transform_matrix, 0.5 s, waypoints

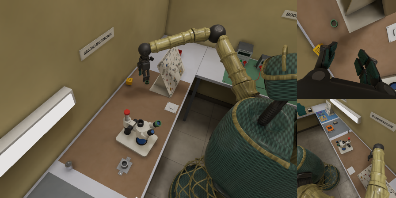R 799 -209 174, 1 -6 -100, -84 54 -4, 63. Base. Camera 265 689 1020, 32 -61 -72, -84 -53 7
matrix: -0.538 -0.843 0.007 0.799 -0.842 0.536 -0.064 -0.209 0.050 -0.040 -0.998 0.174; gripper: 0.063
base: 0.000 0.000 0.000

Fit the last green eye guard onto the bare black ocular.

matrix: -0.789 -0.614 0.004 0.845 -0.614 0.789 -0.010 -0.320 0.003 -0.010 -1.000 0.070
